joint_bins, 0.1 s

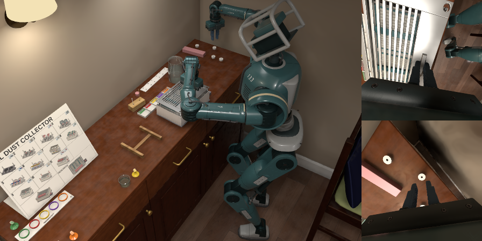R joints 91 89 -91 69 -90 90 -146, 349 -664 85, 0 -1 -100, -81 -58 0, 22. L joints 89 6 -84 92 88 -96 -32, 404 -56 109, 1 1 -100, -89 46 0, 10. Torso joints 375. Base. Camera 169 1394 1359, 15 -70 -70, -99 -17 -4

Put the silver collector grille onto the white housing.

128 128 128 128 128 128 128 51 126 127 127 127 127 129 128 0 128 128 128 128
